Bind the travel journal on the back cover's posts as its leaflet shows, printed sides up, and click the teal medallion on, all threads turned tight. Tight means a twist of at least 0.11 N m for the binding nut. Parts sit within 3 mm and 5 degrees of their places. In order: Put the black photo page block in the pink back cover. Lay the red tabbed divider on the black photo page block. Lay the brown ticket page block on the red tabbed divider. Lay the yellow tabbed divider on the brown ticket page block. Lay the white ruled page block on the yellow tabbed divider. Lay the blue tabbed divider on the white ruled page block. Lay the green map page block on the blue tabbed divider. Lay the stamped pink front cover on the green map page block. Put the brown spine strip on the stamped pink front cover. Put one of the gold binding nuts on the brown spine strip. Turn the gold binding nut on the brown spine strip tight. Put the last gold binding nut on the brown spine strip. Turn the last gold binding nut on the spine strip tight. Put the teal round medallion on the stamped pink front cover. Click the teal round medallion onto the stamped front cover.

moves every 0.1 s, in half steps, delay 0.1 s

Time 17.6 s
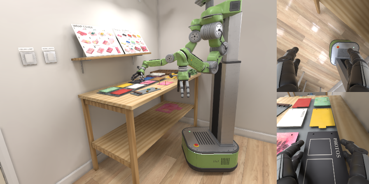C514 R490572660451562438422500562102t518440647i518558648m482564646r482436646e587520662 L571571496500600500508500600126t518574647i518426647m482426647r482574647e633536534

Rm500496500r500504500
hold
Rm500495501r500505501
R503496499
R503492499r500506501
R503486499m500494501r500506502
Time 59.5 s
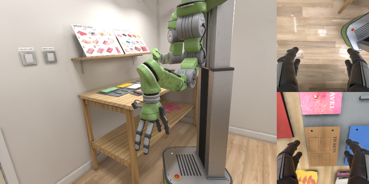C514 R547566672500600500421500562124t518430647i518570646m482570646r482430646e564516598 L509579374500600500563500578126t518574647i518426647m482426647r482574647e555535433

R503538499
R501530498
R501520498
R503510499
hold
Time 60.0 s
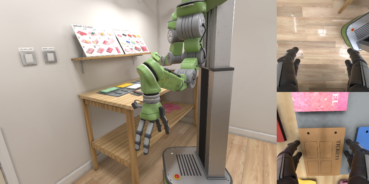C514 R547575672499600500421500562124t518430647i518570646m482570646r482430646e564521597 L509579374500600500563500578126t518574647i518426647m482426647r482574647e555535433

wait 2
R501498498t500504499i500494500m500495500r500506500
hold
Rt500504499i500494500m500495500r500506500
Rt500503500i500497500m500496500
Rt500503500i500499500r500501500
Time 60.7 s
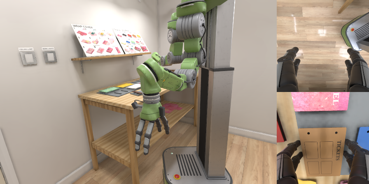C514 R547575672500600500421499562114t518435646i518565646m482565647r482435646e564521597 L509579374500600500563500578126t518574647i518426647m482426647r482574647e555535433

Rt500501501i500494501m500496501r500506501
Rt500508503i500483503m500485503r500518503
Rt500515503i500473503m500474503r500528503
Rt500516502i500474502r500528502
Rt500514502i500475502m500476502r500527502
Ri500476502m500477502r500525502
Rt500512502i500478502m500479502r500524502
Rt500511501i500480502m500481502r500522502
Rt500509501i500482502m500483502r500520502
R503496499t500508501i500484502m500485502r500519502
R503494499t500507501i500485502m500486502r500517502
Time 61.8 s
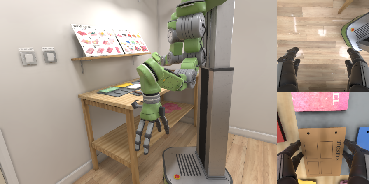C514 R547575672499600500421500562110t518436647i518562647m482562647r482437646e564521597 L509579374500600500563500578126t518574647i518426647m482426647r482574647e555535433

R501486498i500487502m500488502r500516503
R501478498t500506502i500488502m500489502r500515503
R503470499
R503462499r500515502
R503460499t500509501i500483502m500484502r500520502
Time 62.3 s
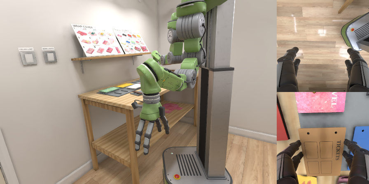C514 R547570672499600500421499562111t518436648i518562647m482563647r482436647e564519597 L509579374500600500563500578126t518574647i518426647m482426647r482574647e555535433

R501466498t500512502i500479502m500480502r500524502
R501474498t500513502i500477502m500478502r500525502
R502482501t500512502i500478502m500479502r500524502
R502490501t500511501i500479502m500480502r500523502
Ri500480502m500481502r500522502
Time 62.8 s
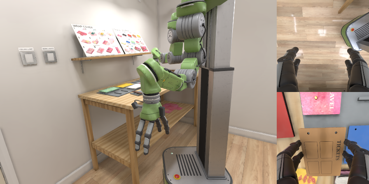C514 R547563672499600500421499562110t518437648i518562647m482562647r482437647e564515598 L509579374500600500563500578126t518574647i518426647m482426647r482574647e555535433

hold
Rt500509502i500482502m500483502r500520502
Rt500508502i500483502m500484502r500519502
R501498496t500507501i500484502m500485502r500517502
R503496490m500486502
R508496482t500508501m500485502r500518502
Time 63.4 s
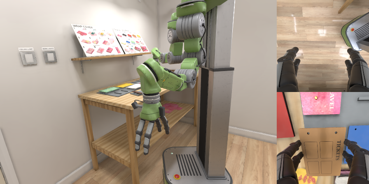C514 R547563672499600500421500562110t518436647i518562647m482562647r482437647e564515598 L509579374500600500563500578126t518574647i518426647m482426647r482574647e555535433

R514496469
R519496454
R524494438500498500500e515520446
R528494423498496499500e516524436
R531496413498496499500e520516422
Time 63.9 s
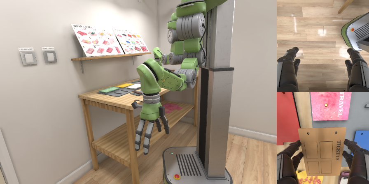C514 R551562662499600501421499561110t518436647i518562647m482562647r482437647e566518588 L509579374500600500563500578126t518574647i518426647m482426647r482574647e555535433

R535498408
R535498408498496499500
R534502412e518518422
R532506420e516518430
R525512433e513512439
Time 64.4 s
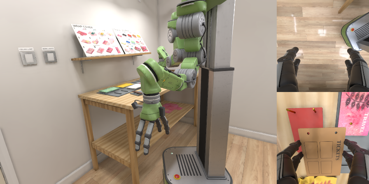C514 R559562638499600502419499559110t518436647i518562647m482562647r482437647e572523565 L509579374500600500563500578126t518574647i518426647m482426647r482574647e555534433

R520512450
R515510465
R509506478
R506504489t500507501i500485502m500486502r500517502
hold
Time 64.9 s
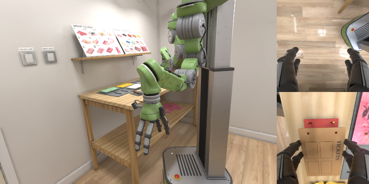C514 R564564626500600501419499559110t518436647i518562647m482562647r482437647e574526553 L509579374500600500563500578126t518574647i518426647m482426647r482574647e555535433

hold
R500500500
hold
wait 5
R501500503
hold
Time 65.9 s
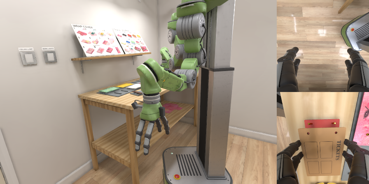C514 R564565625500600500419500559110t518436647i518562647m482562647r482436647e574526553 L509579374500600500563500578126t518574647i518426647m482426647r482574647e555535433

hold
hold
R497500495
R493502487
R490502484
R491502482
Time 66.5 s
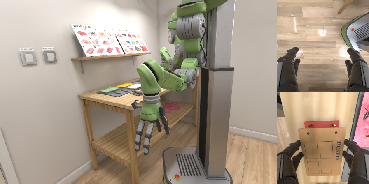C514 R563565624500600500419500559110t518436647i518562647m482562647r482436647e574526552 L509579374500600500563500578126t518574647i518426647m482426647r482574647e555535433

R492502485
R493502489
R495504494
hold
R500504500
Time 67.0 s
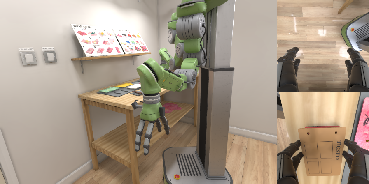C514 R561566621500600500419500559110t518436647i518562647m482562647r482436647e575526549 L509579374500600500563500578126t518574647i518426647m482426647r482574647e555535433

R502506501
R502506501
R502508501
R500514500
R502518501
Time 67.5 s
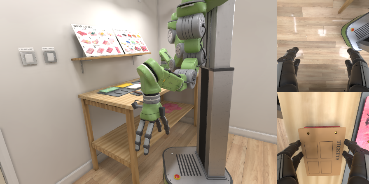C514 R561568621500600500419500559110t518436647i518562647m482562647r482436647e575527549 L509579374500600500563500578126t518574647i518426647m482426647r482574647e555535433

R502524501
R502526501
R500522500
R500514500
R502508501
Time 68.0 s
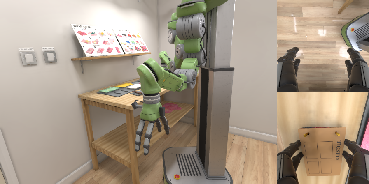C514 R561574621500600500419500559110t518436647i518562647m482562647r482436647e575531548 L509579374500600500563500578126t518574647i518426647m482426647r482574647e555535433

R502504501
hold
R500500500
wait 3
Rt500505501i500489502m500489502r500513502
Rt500502501i500496501m500496501r500504501
Rt500499500i500501500m500501500r500499500
R502500501t500499500i500501500m500501500r500499500
Rt500498500i500502500m500502500r500498500
Rt500498500i500502500m500502500r500498500
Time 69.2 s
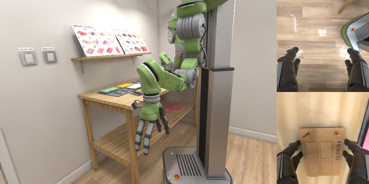C514 R561575621500600500419500559114t518434647i518564647m482564647r482435646e575532548 L509579374500600500563500578126t518574647i518426647m482426647r482574647e555535433

Rt500496500i500505500m500505500r500496500
hold
Ri500503500
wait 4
R502496501
R502492501
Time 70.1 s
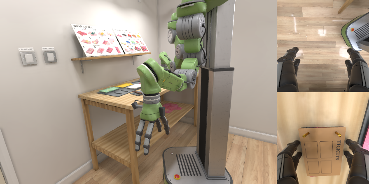C514 R561575621500600500419500559124t518430647i518570647m482570647r482430646e575532548 L509579374500600500563500578126t518574647i518426647m482426647r482574647e555535433

R500482500
R500472500
R500462500
R496454507e497478516
R483454528e491482541
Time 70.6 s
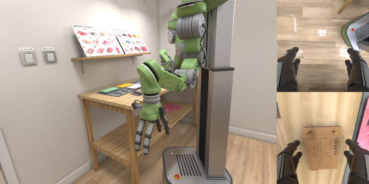C514 R560568621500600500419500559124t518430647i518570647m482570647r482430646e575528549 L509579374500600500563500578126t518574647i518426647m482426647r482574647e555535433

R467462552e483482566
R450480572
R439494579497500503500
R422500561489500509500
R409498536483502515500
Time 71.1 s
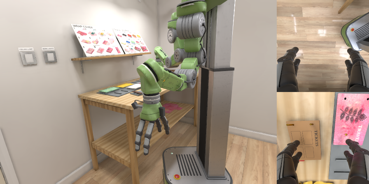C514 R548562637499600497419501559124t518430647i518570647m482570647r482430646e570523566 L509579374500600500563500578126t518574647i518426647m482426647r482574647e555534433

R401498515478502523500
R396498505476502524500
R397498501473502525500
R398498499471502525500
R399500487474502523500
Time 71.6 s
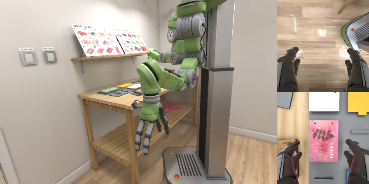C514 R520561640481595474420500560124t518430647i518570647m482570647r482430646e561513583 L509579374500600500563500578126t518574647i518426647m482426647r482574647e555534433

R402502471474502523500
R409502455476502522500e476506509
R414500441476502522500e480516496
R417500438477502520500e482518492
R414500441477502520500e478516497 Le500498500
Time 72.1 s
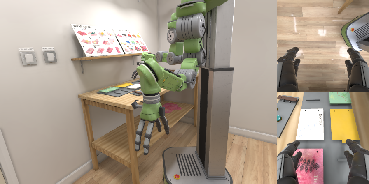C514 R495561629464581454421500561124t518430647i518570647m482570647r482430646e553511590 L509579374500600500563500578126t518574647i518426647m482426647r482574647e555535433

R408500459474502521500
R402502478472502523500
R406502491480502517500
R415502496488502511500
R431500499
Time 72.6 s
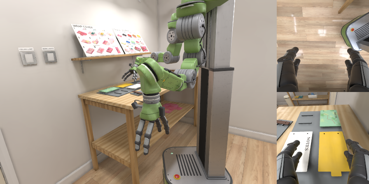C514 R469561621453564439421501561124t518430647i518570647m482570647r482430646e543512595 L509579374500600500563500578126t518574647i518426647m482426647r482574647e555535433

R448498498499504504500
R467498498
R484500499
R494500500
hold
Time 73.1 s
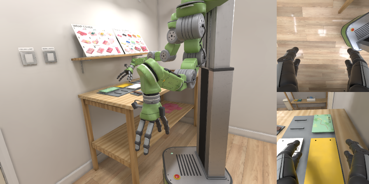C514 R459561621451561438422500562124t518430647i518570647m482570647r482430646e536509599 L509579374500600500563500578126t518574647i518426647m482426647r482574647e555535433

hold
hold
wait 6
R503496497
hold
hold
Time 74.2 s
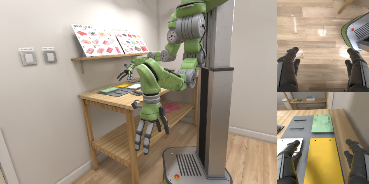C514 R459561621451562439422500563124t518430647i518570647m482570647r482430646e536510599 L509579374500600500563500578126t518574647i518426647m482426647r482574647e555535433

hold
R503506499
R503516499
R502526501
R502532501
R502536501
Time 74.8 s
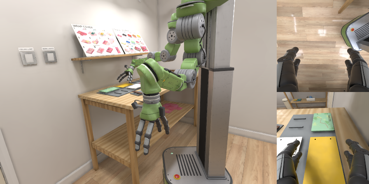C514 R459564621451561438422500562124t518430647i518570647m482570647r482430646e535511599 L509579374500600500563500578126t518574647i518426647m482426647r482574647e555535433

R503534499
R503526499
R502518501
hold
R503504497
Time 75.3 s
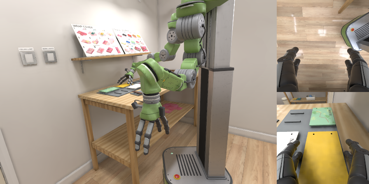C514 R459572621451561438422500563124t518430647i518570647m482570647r482429646e535514600 L509579374500600500563500578126t518574647i518426647m482426647r482574647e555535433

R503504497502498501500r500501501
hold
hold
R503500499t500503500i500497500m500498500r500504501
R503496499t500505500i500495500m500496500r500505500
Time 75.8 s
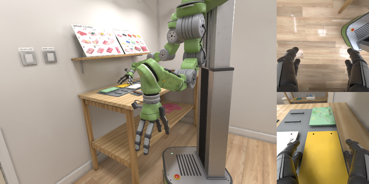C514 R459572621451562438422501562124t518430647i518570647m482570647r482430647e534513601 L509579374500600500563500578126t518574647i518426647m482426647r482574647e555535433

Ri500495500
Rt500503500i500495500m500496500r500505500
Rt500502500m500496500r500505500
Rt500502500r500504500
Rm500501500r500501500
Rt500501501i500494501m500494501r500507502
R503494499t500505502i500488502m500488503r500513503
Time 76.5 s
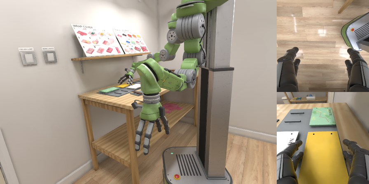C514 R459572621451562438422500562109t518437647i518562647m482565647r482435646e535513600 L509579374500600500563500578126t518574647i518426647m482426647r482574647e555535433

R503492499t500508502i500485502m500484503r500517503
R501486498
R501478498m500485502
R503470499t500494498i500514498m500498499r500501500
R503468499i500515498
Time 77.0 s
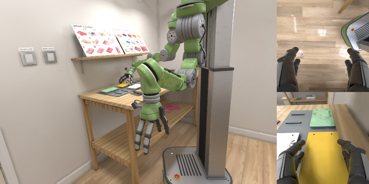C514 R459569621451562438422500562086t518445649i518547649m482564647r482437647e535513600 L509579374500600500563500578126t518574647i518426647m482426647r482574647e555535433

R503470499r500501499
R503476497m500496500
R503484499r500503500
R501488498r500504501
Rm500496501
